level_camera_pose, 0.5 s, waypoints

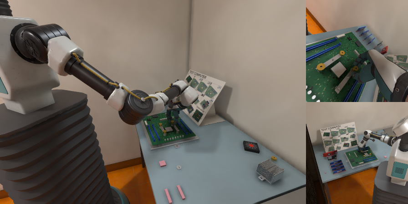R 94 454 723, -1 100 2, -55 -2 84, 19, tips 14 30 124, 24 64 125, 7 64 125, -10 40 66, -22 39 59. Base. Camera 510, -2 41 91, 100 6 0
R523613431499600502445498584019t500500500i500500500m500500500r500500500l500500500 B500500500

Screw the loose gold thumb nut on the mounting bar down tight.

R523613431498600502426497567019t500501500
